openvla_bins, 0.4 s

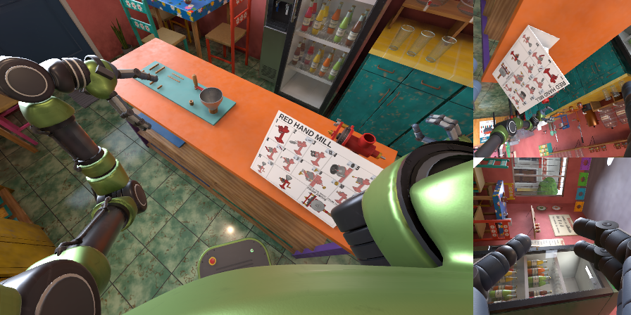R 670 -120 656, -67 -72 19, 3 -28 -96, 38, tips 0 -28 145, 12 27 147, -12 27 146. L -247 -158 515, 60 22 77, 7 -97 22, 126, tips 0 75 145, 12 -74 147, -12 -74 146. Base. Camera 782, 0 -50 -86

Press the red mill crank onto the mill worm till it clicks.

100 50 158 54 96 156 79 128 128 128 128 128 128 128 128 128 128 128 128 128 128 128 255 128 128 128 128 128 128 128 128 128 128 128 128
